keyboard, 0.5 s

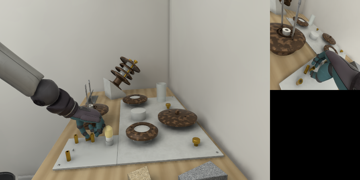R -176 336 596, -1 99 15, 87 -7 49, 18, tips 15 30 124, 24 63 125, 6 62 125, -10 40 66, -21 39 59. Base. Camera 1197, -1 28 96, 100 5 0

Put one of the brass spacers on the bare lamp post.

> f1 w1 x16 thumb 1 6 0 index 0 -8 0 middle 0 -8 0
